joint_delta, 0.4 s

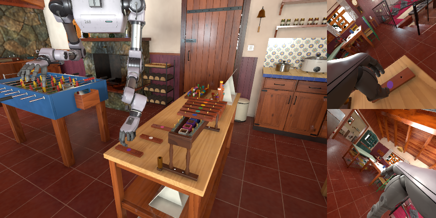R joints -43 5 139 0 -29 0, 330 -279 370, 50 -3 -87, 86 9 49, 96, tips 15 -12 123, 26 105 124, 5 106 125, -16 106 122, -40 102 103. L joints 0 -6 72 20 -41 -43, 430 168 65, 0 0 -100, -86 50 0, 39, tips 15 -20 124, 23 -74 125, 5 -74 125, -11 -40 66, -27 -37 60. Torso joints 711. Base. Camera 1228 326 574, -92 4 -38, 4 100 -1

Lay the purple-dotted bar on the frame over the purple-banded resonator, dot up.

R500501500501500501500t500500500r500500500 L508501471508522490501t500499500i500500500m500500500r500500500l500500500 B500500500
